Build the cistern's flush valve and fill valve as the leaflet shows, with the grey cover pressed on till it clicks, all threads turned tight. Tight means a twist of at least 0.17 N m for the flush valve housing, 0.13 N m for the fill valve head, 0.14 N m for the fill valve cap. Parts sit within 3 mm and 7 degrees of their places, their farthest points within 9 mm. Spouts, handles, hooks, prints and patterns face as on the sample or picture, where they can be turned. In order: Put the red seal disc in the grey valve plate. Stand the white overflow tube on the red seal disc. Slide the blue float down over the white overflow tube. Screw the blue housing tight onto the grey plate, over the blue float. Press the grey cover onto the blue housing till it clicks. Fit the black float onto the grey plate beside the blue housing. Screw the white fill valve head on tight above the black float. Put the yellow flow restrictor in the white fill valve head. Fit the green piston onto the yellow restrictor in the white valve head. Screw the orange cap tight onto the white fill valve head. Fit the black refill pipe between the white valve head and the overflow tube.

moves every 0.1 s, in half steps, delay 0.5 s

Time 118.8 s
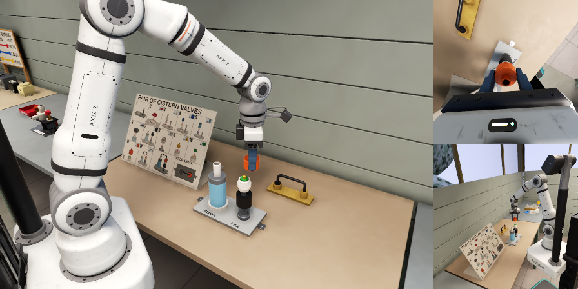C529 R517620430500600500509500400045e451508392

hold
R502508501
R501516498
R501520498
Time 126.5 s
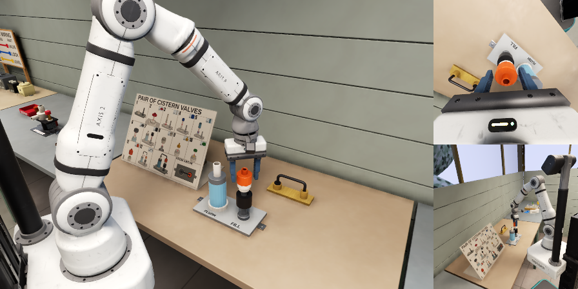C529 R516632430499600499403499474058e456511395

R502498501500504500500
R502498501500526500500
R500500500500554500500
R500500500500580500500
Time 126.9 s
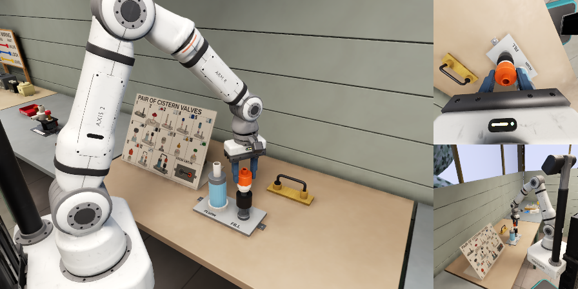C529 R515632430499600499406499465045e456511395

R500500500500598500500
R502500501500606500500
R502500501500608500500
R502500501500608500500
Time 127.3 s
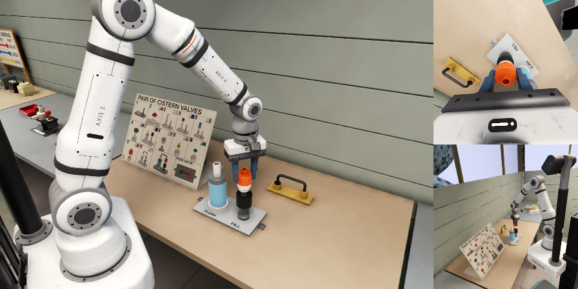C529 R515632430499600499401499483045e456511395

R500500500500608500500
R500500500500608500500
R502500501500608500500
R502500501500608500500
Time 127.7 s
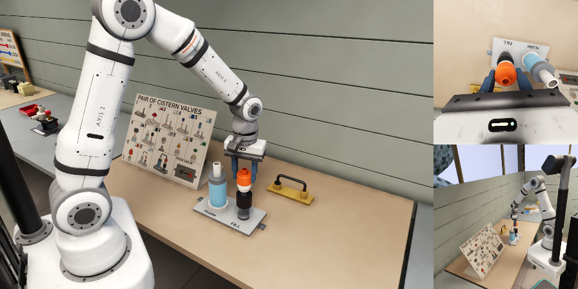C529 R515632430499600500416500554045e456511395

R500500500500606500500
R500500500500606500500
R500500500500608500500
R500500500500608500500
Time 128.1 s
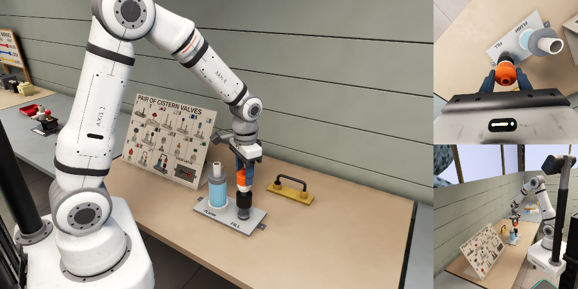C529 R515632430499600500478500598045e456511395

R500500500500608500500
R500500500500608500500
R500500500500608500500
R500500500500608500500
